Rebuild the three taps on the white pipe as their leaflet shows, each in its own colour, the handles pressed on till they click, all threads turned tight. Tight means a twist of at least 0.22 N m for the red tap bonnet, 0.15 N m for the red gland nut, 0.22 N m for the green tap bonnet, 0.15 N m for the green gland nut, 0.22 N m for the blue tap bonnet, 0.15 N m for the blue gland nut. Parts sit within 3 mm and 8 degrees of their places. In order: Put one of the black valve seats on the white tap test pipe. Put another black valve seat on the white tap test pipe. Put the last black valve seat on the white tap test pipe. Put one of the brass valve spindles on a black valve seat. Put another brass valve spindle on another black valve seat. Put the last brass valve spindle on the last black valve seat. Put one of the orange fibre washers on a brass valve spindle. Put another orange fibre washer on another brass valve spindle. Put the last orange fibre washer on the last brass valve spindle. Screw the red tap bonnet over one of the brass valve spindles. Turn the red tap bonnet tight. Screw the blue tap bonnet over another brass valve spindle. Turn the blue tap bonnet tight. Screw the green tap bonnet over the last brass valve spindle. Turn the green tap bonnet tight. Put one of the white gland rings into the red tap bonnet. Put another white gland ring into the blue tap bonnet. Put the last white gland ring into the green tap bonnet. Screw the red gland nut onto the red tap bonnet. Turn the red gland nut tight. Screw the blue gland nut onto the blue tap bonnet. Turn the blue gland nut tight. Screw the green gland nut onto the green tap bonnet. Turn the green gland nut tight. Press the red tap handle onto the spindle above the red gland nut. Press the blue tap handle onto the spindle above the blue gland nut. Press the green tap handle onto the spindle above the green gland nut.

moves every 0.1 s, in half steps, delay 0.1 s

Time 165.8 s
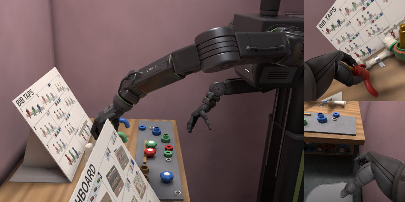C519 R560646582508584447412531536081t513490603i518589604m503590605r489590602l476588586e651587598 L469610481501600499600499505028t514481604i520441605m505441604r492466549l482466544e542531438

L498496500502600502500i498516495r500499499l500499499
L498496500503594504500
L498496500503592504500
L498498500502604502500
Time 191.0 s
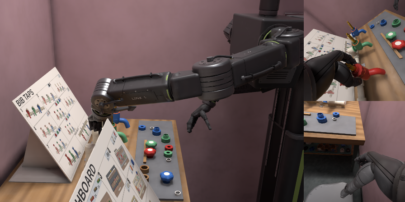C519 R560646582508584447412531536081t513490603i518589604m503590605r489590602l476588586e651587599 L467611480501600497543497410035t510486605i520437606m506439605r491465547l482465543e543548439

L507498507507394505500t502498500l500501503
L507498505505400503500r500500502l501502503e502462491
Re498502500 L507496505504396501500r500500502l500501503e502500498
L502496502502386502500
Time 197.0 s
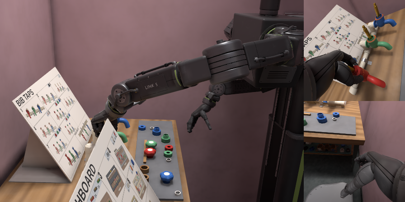C519 R560646582508584447412531536081t513490603i518589604m503590605r489590602l476588586e651587599 L469610481500600500580500440027t516482605i520442605m505441605r492464547l482465543e546537433

L500498500500542500500t488470488
hold
hold
hold
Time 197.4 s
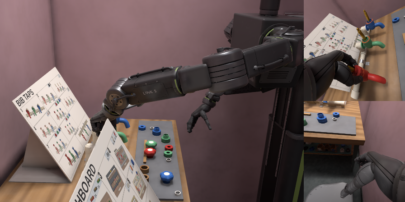C519 R560646582508584447412531536081t513490603i518589604m503590605r489590602l476588586e651587599 L469610481500600500568500427027t515482605i520442605m505442605r492464547l482465543e546542434

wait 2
Lt495485496i499507498m501506498
Lt499500500i500501500m500501500
L500498502500504500500t500501500i500499500m500499500
L503498504t498501500i500498500m500498500
Lt498501500i500498500m500497500
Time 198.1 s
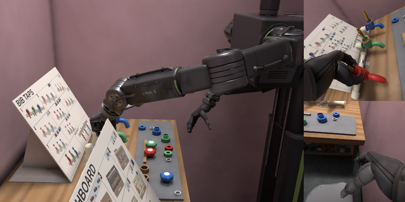C519 R560646582508584447412531536081t513490603i518589604m503590605r489590602l476588586e651587599 L468610481500600500567500426031t517484605i520441606m504441605r492464547l482465543e546542434

L504496501t498501500i500497500m500497500
L502488502t497507499i500493500m500492500r500501503l500501503
L502474500t497506499m500494500l500501502
L502454502t498503500r500502506l501502505
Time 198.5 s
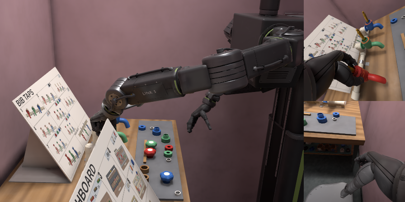C519 R560646582508584447412531536081t513490603i518589604m503590605r489590602l476588586e651586599 L469610481500600500566500425037t515487605i520437606m505437605r492464547l482465543e546542434

L502436502m501499500r500500504l500501502e506466491
L502430502m501499500r500500503l501502503e504460491
L502432502t500499500r500500502l500501502
L502446502
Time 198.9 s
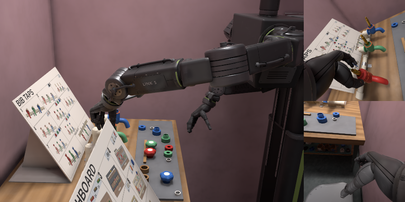C519 R560646582508584447412531536081t513490603i518589604m503590605r489590602l476588586e651587599 L469602481500600500566500425045t513490605i520433605m505433605r492465553l482467547e547538432

L502460502r500500502
Lr500500501l500500501
L500488500
Lr500501501
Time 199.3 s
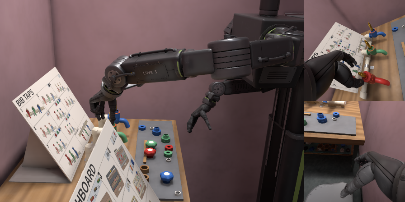C519 R560646582508584447412531536081t513490603i518589604m503590605r489590602l476588586e651587599 L469594481500600500566500425044t513489605i520433605m506432605r492465555l482468549e548534431

hold
hold
L511498516t500499500i500501500
L524498536500498500500m500501500
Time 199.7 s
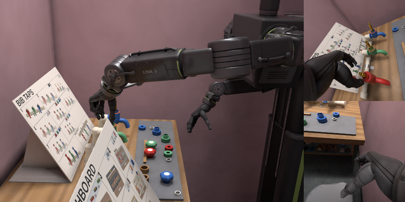C519 R560646582508584447412531536081t513490603i518589604m503590605r489590602l476588586e651587599 L469594481500600500566500425044t513489605i520433605m506432605r492466556l482468549e548534432

L543502565500496500500
L559508590500494500500e494468509
L571518610500494500500
L577528619500492500500
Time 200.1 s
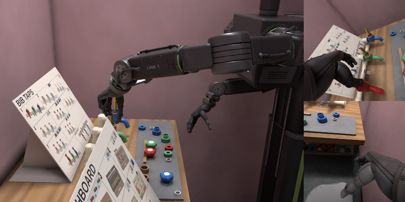C519 R560646582508584447412531536081t513490603i518589604m503590605r489590602l476588586e651587599 L475595491500600500568500427043t513489605i520433606m505433605r492466556l482468549e548531432

L580536623
L580544623502492500500
L577548621502492500500
L577554619502492500500
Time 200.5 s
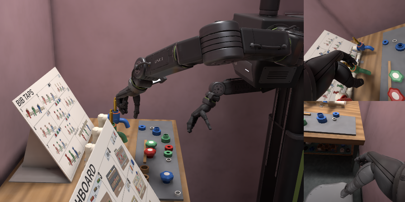C519 R560646582508584447412531536081t513490603i518589604m503590605r489590602l476588586e651587599 L487601511500600499571499430043t513489605i520433606m506433605r492466556l482468549e543527437

L574556618502492500500
L574560616502492500500
L571566612502492502500e464578575
L568568607502492502500i500499500
